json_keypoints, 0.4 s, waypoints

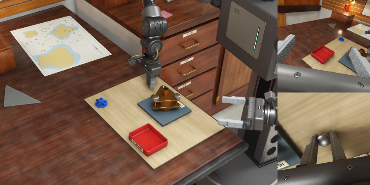R 483 -144 25, 0 0 -100, -2 -100 0, 25. L 482 351 255, 74 -66 -11, -67 -74 -5, 110. Base. Camera 1146 1081 1065, -35 -71 -62, -90 44 1
{"right": {"points": [483.5, -144.5, 144.5, 483.5, -121.9, 24.6, 482.5, -166.5, 24.5]}, "left": {"points": [392.4, 430.6, 268.1, 438.3, 303.0, 252.1, 525.0, 399.7, 258.6]}, "base": [0.0, 0.0, 0.000]}

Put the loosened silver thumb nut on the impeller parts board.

{"right": {"points": [482.8, -144.7, 144.4, 482.8, -117.0, 24.5, 481.7, -171.7, 24.3]}, "left": {"points": [392.2, 430.4, 268.4, 438.1, 302.9, 252.3, 524.8, 399.5, 258.9]}}
